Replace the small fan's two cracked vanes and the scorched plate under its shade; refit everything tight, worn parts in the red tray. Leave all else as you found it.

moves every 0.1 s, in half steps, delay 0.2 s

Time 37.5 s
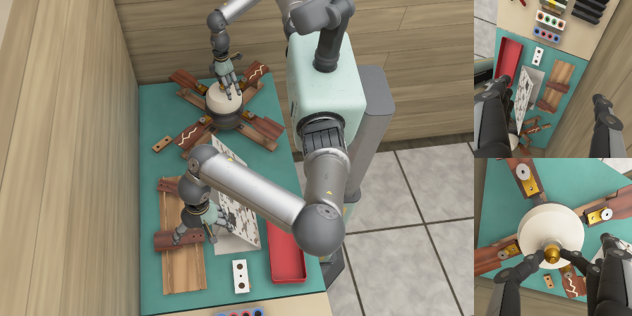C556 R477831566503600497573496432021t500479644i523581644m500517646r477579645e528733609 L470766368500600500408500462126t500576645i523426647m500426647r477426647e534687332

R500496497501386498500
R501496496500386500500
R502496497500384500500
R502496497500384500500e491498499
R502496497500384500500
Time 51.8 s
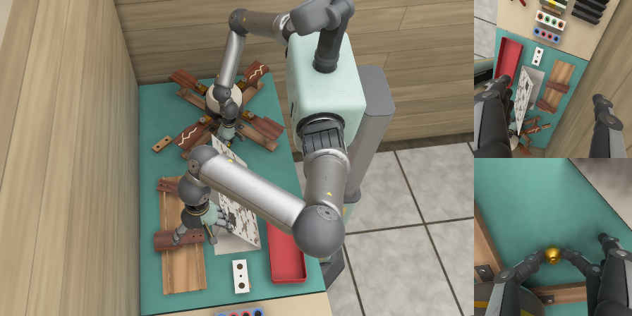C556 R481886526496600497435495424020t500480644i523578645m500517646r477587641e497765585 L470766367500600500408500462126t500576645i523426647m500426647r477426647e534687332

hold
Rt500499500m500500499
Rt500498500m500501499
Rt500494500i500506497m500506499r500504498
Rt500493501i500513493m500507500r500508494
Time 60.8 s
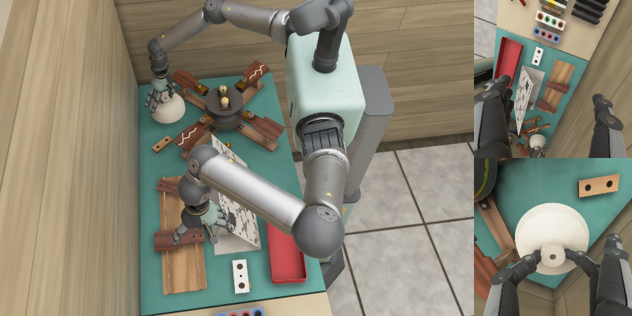C556 R411860567498600498426497433031t500475644i523588641m500523646r477588641e474745569 L470766367500600500408500462126t500576645i523426647m500426647r477426647e534687332

R503514500
hold
hold
hold
hold
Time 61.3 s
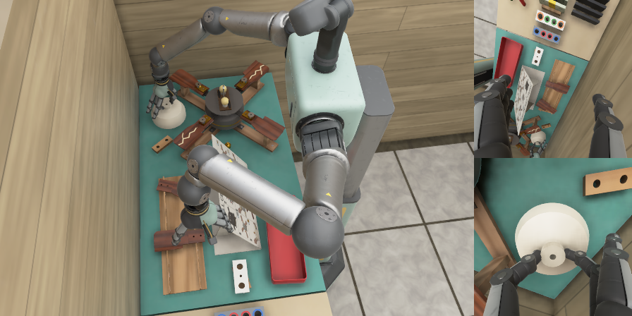C556 R411866567498600498426498433031t500475644i523588641m500523646r477588641e474749567 L470766367500600500408500462126t500576645i523426647m500426647r477426647e534687332

R503498500
R503502500502500501500
R504506501
R503506500
R503504500
R503502500
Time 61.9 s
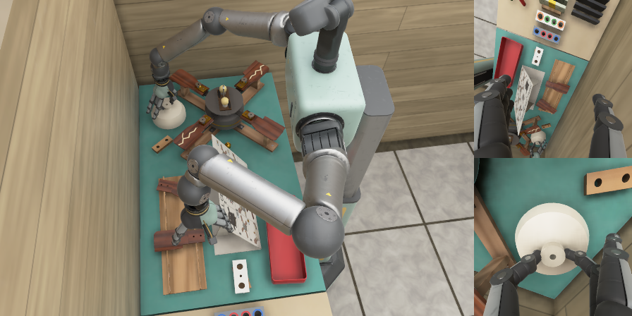C556 R411868567498600499426498433031t500475644i523588641m500523646r477588641e474750566 L470766367500600500408500462126t500576645i523426647m500426647r477426647e534687332

R504502501
R503502500
R503502500
R504502501
R504502501
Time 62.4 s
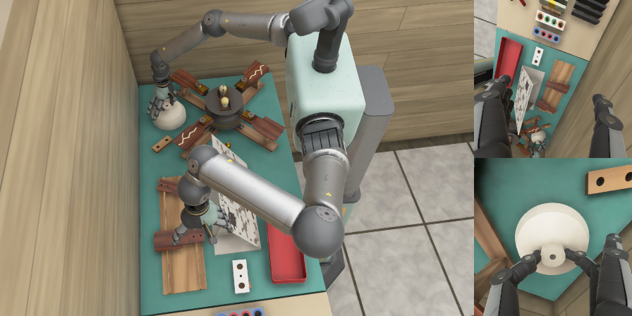C556 R411869567498600499426498433031t500475644i523588641m500523646r477588641e474751565 L470766367500600500408500462126t500576645i523426647m500426647r477426647e534687332

R503496500
hold
hold
hold
hold
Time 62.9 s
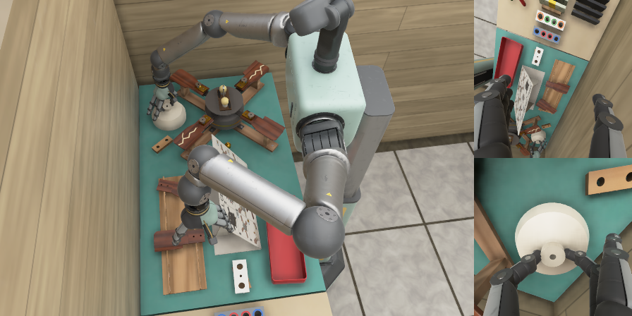C556 R411870567498600499426498433031t500474644i523588641m500523646r477588641e474752565 L470766367500600500408500462126t500576645i523426647m500426647r477426647e534687332

hold
Rt500519493m500471488r500499500
Rt500510498i500501500m500486496
Rt500499500m500499500r500501500
Rm500501500
hold
Rt500500499m500500499
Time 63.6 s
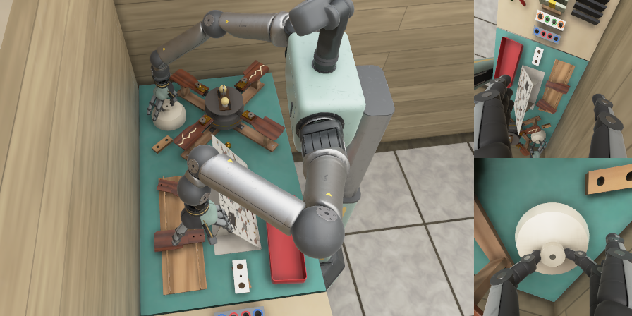C556 R411870567498600499426498433035t500472645i523588640m500525646r477588640e474751565 L470766367500600500408500462126t500576645i523426647m500426647r477426647e534687332

Rt500499500m500501500
Rt500495500m500505500r500501499
Rt500490500i500508495m500510500r500508494
Rt500492500i500511492m500508500r500509494
Ri500510492r500510492
Ri500507494m500502501r500507494
Ri500504496
